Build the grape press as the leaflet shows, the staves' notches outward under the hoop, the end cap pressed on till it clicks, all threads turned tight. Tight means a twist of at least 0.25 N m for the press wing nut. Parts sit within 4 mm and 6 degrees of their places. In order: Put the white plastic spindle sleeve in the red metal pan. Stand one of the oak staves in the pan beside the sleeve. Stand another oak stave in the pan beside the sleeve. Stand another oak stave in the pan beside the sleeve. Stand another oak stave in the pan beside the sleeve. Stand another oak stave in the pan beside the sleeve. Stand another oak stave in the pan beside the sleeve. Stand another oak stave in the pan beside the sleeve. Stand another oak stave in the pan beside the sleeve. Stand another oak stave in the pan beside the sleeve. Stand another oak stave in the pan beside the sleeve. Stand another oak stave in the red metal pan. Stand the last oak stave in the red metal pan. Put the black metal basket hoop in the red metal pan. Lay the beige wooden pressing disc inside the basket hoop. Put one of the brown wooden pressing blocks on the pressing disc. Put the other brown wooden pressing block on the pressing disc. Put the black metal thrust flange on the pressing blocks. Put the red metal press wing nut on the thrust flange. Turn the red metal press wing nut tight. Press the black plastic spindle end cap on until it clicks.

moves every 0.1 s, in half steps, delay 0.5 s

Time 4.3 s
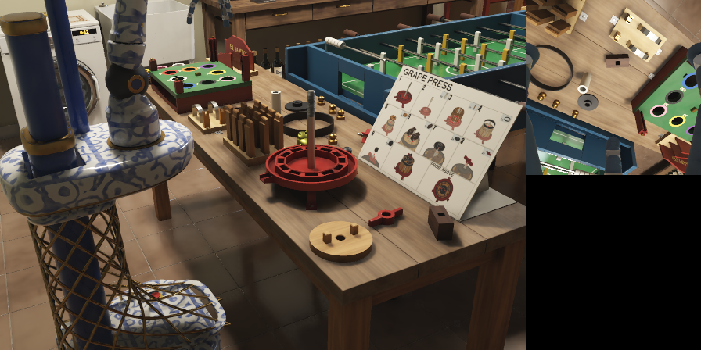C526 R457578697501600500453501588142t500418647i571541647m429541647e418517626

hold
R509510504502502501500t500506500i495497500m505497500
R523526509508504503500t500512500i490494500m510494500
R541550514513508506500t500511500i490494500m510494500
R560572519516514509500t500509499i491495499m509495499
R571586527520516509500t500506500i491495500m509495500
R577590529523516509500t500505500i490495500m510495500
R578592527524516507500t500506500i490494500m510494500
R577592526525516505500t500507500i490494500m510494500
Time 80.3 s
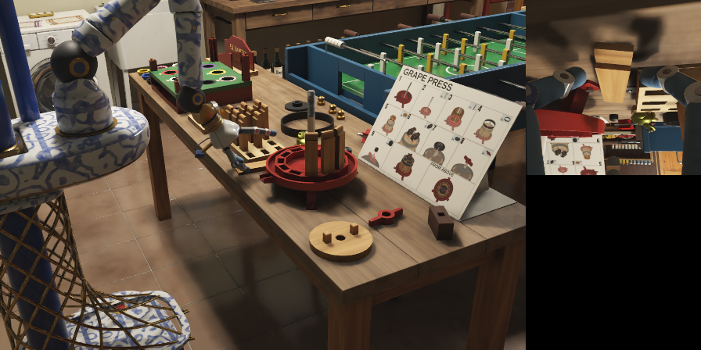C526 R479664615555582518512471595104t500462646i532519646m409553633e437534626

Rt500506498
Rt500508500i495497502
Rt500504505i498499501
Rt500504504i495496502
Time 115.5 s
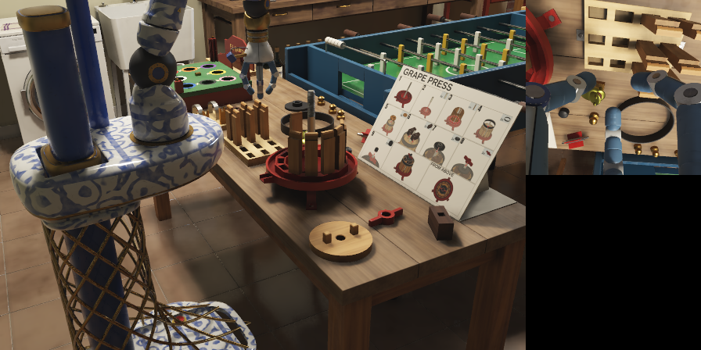C526 R490622648500600499499501600039t500472647i524514646m476514647e459506595

R500530500
R501512498
hold
R500500500
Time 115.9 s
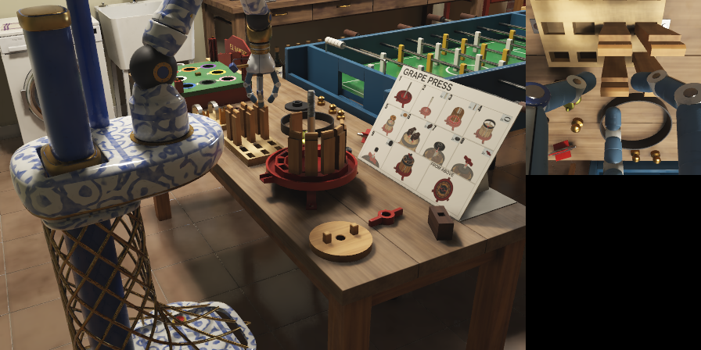C526 R491636662500600499508501600039t500472647i524514646m476514647e468515609

Rt500506500i497498501m505498500
Rt500504501m503498501
Rt500505501m503498501
Rt500506500i497498501m503498501
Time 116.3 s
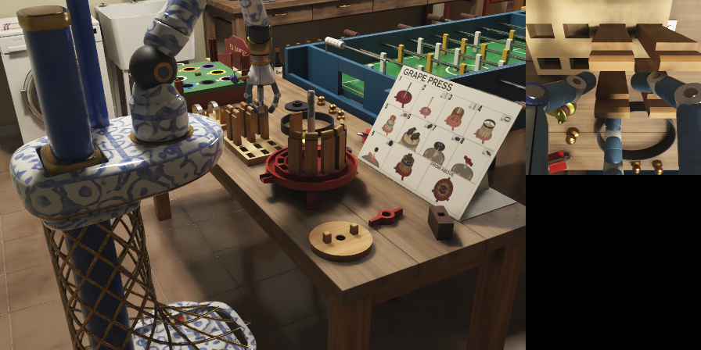C526 R491643662500600500508500600039t500472647i524514646m476514647e471519612

Rt500506499i496498500m503498500
Ri496497500m504498500
Ri495497499m505498499
Rm505498499
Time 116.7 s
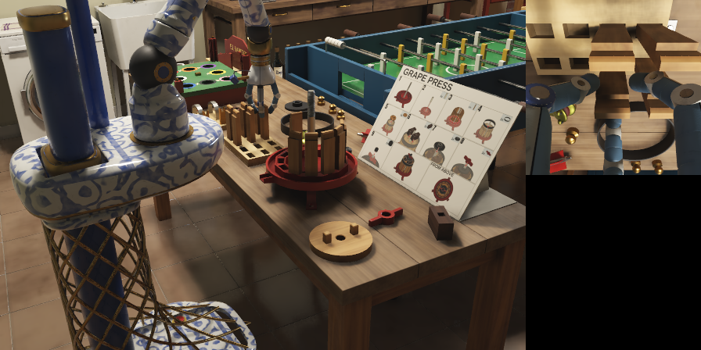C526 R491643662500600500508500600033t500476647i522513647m478512648e471519612

Ri497498499m505497499
Rt500502499i495497498
Ri494497498
Rt500503499i493498497
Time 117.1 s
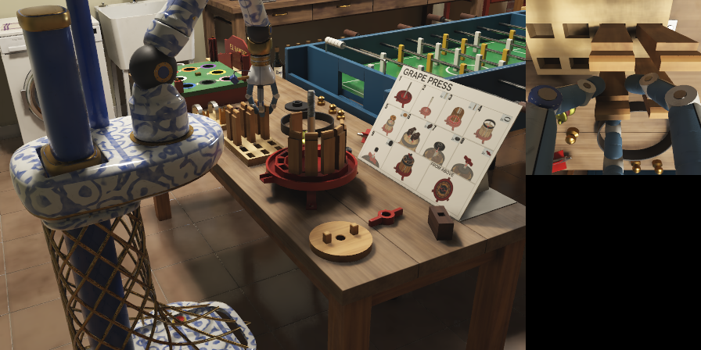C526 R491643662500600500508500600024t500482647i518511647m482510648e471519612

Rt500503499i492499497
R500498500
R500482500
R500460500
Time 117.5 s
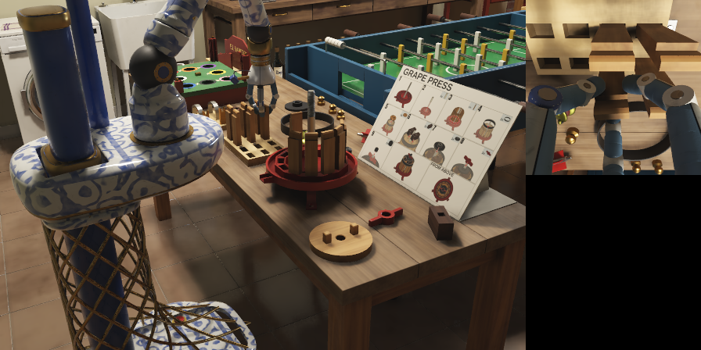C526 R491643662500600500508500600021t500482647i517509647m483509648e471519612

R502434497500504500500
R506414492500512500500
R520406475500534500500
R534410458500560500500
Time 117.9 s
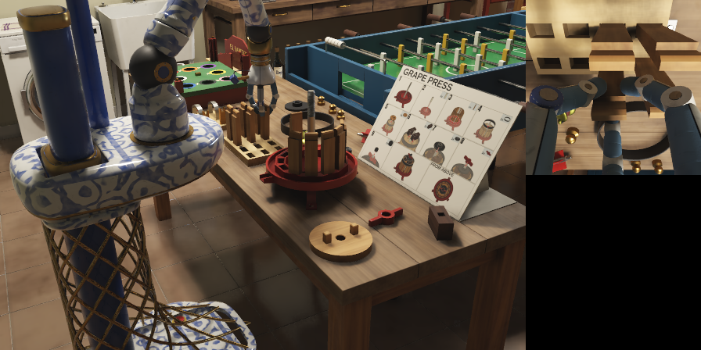C526 R491643662500600500508500600019t500484646i514508646m482509649e471519612

R546436444498580499500
R552464439498592499500
R556486437499596497500
R556498437498594499500
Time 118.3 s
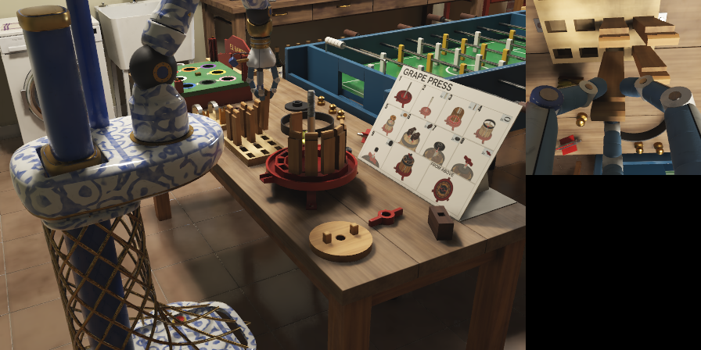C526 R492627661501600500516500599019t500484646i514508646m481509649e466513606

R557502435497594498500
R557502435497596498500
R557502435497596498500
R554502435497596498500
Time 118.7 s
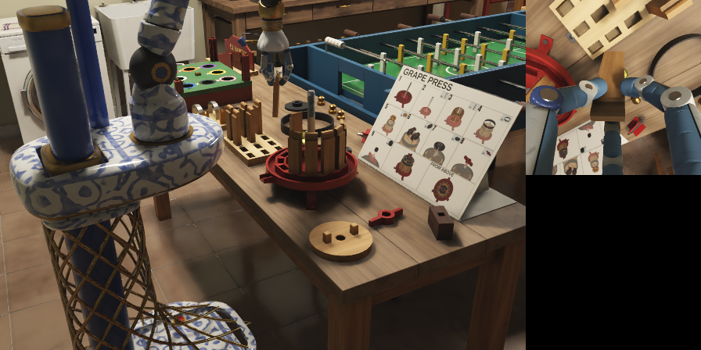C526 R503615649502600500570499571019t500484646i514508646m481509649e458506598

R554502435496596499500
R556502437497594501500
R556502437497594501500
R557502435497594501500
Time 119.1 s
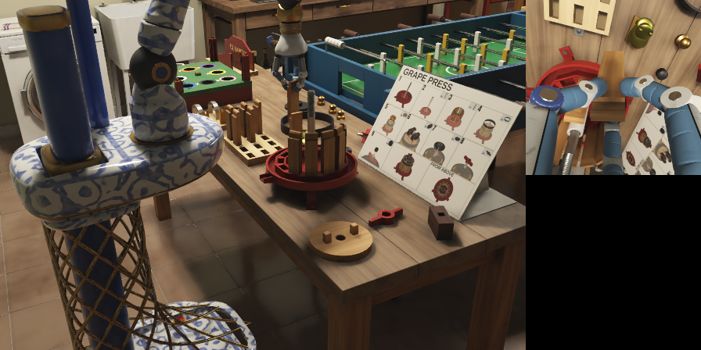C526 R515615635502600497600499507019t500484646i513508646m481509649e460506596

R557504435497596501500
R556508437497594501500
R549514444497582501500
R539520454497564501500
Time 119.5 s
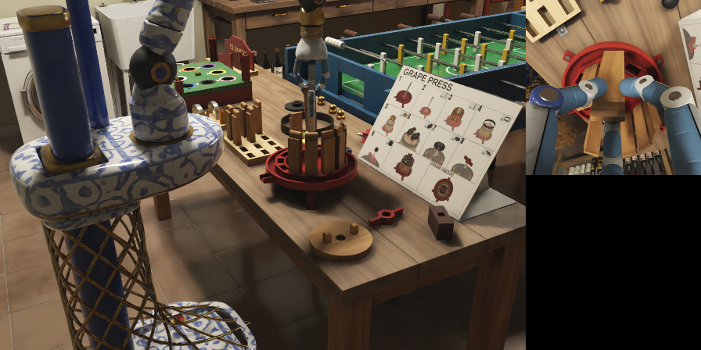C526 R529616619498600495573498432019t500484646i513508646m481509649e466509597

R523528474499538502500
R507532490500514500500
R501522498
R499508502
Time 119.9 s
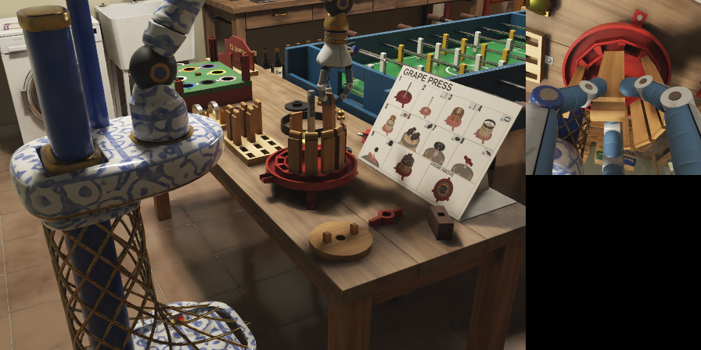C526 R540617606494600496520497402019t500484646i513508646m481509649e472513597

hold
hold
R501502491503508502500
R504506483507514505500
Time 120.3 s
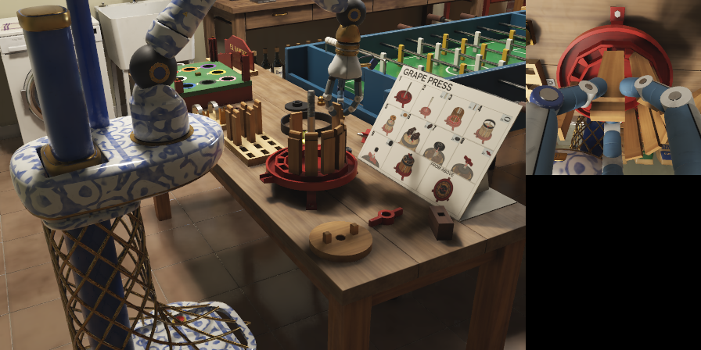C526 R544624602492600497496496400019t500484646i513508646m481509649e479518598

R505510486507510505500
R501512496
R500514500
R500518500
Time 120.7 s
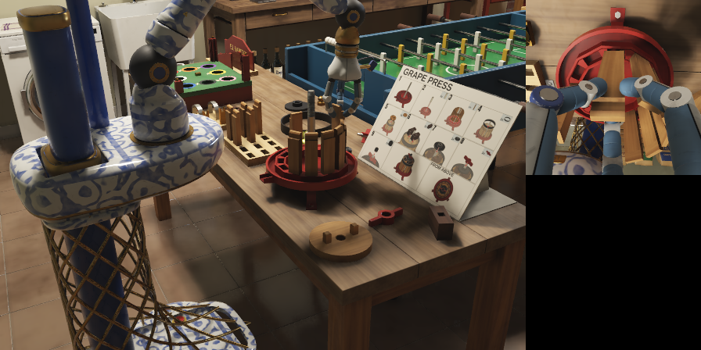C526 R544624602492600497495497400019t500484646i513508646m481509649e479518598

R498522499
R498522499
R500514500
hold
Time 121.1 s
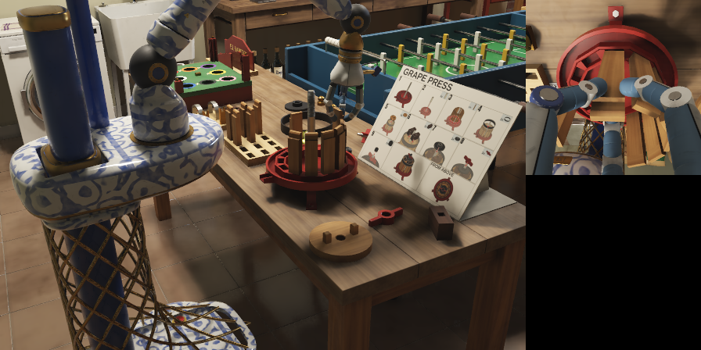C526 R544627600490599501489500401019t500484646i513508646m481509649e482520596

hold
Rt500499501i502501501m504499499
Rt500499500i501500500m501500499
Rm499500500
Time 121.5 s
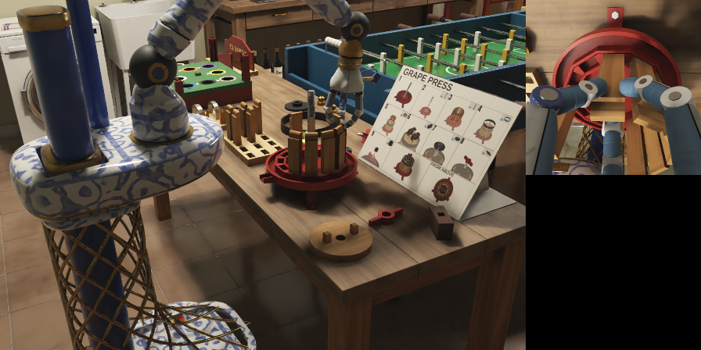C526 R544631599489599501489500401019t500484646i513508646m481509649e483522596

Rt500499500i500501500m499501500
Rt500498500i501501500m498501500
Rt500497500i502502500m498501500
Rt500494500i505503500m495503499
Rt500491500i508505500m494505498
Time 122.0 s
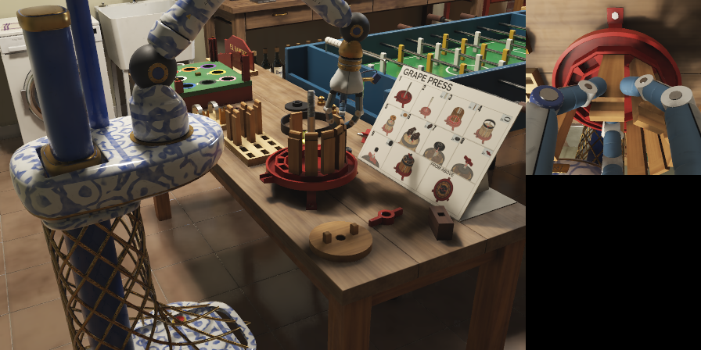C526 R544631599490599501489500401020t500483646i515508646m481509649e484522596

Rm496504498
Rt500495500i505503500
Rm500500499
hold
